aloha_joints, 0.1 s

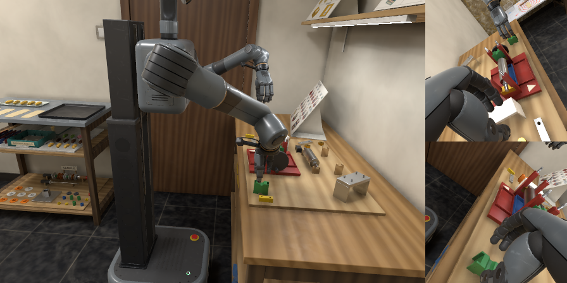R joints 45 95 -69 132 112 -38 -55, 399 -218 836, 1 1 -100, 10 99 1, 43, tips 17 17 123, 26 77 125, 6 76 125, -15 76 121. L joints 4 64 11 128 100 -87 -34, 435 270 987, 0 0 -100, -27 96 0, 30, tips 17 -23 123, 26 -70 125, 6 -70 125, -15 -70 121. Torso joints 626. Base. Camera 272 -1069 1283, -4 93 -37, 100 6 4
[0.072, 1.123, 0.194, 2.241, 1.749, -1.524, -0.600, 0.31, 0.017, -0.023, 0.123, 0.026, -0.070, 0.125, 0.006, -0.070, 0.125, -0.015, -0.070, 0.121, 0.794, 1.659, -1.200, 2.297, 1.958, -0.656, -0.959, 0.44, 0.017, 0.017, 0.123, 0.026, 0.077, 0.125, 0.006, 0.076, 0.125, -0.015, 0.076, 0.121, 0.626, 0.000, 0.000, 0.000]

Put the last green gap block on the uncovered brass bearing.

[0.073, 1.124, 0.194, 2.240, 1.749, -1.524, -0.600, 0.32, 0.017, -0.024, 0.124, 0.025, -0.070, 0.125, 0.006, -0.070, 0.125, -0.014, -0.070, 0.121, 0.791, 1.652, -1.204, 2.294, 1.947, -0.653, -0.954, 0.43, 0.017, 0.019, 0.123, 0.026, 0.075, 0.125, 0.006, 0.075, 0.125, -0.015, 0.075, 0.121, 0.626, 0.000, 0.000, 0.000]
